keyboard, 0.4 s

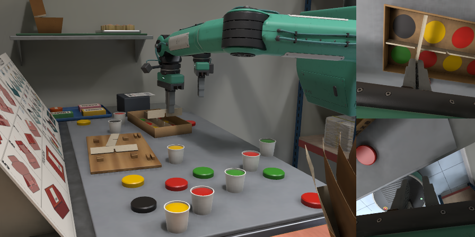R 87 227 1353, 0 100 0, -4 0 100, 24. L -26 251 1169, 0 100 0, -44 0 90, 2. Base. Camera 332, 0 23 97, 100 0 0

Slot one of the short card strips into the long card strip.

L> f4 k1 j1 x2
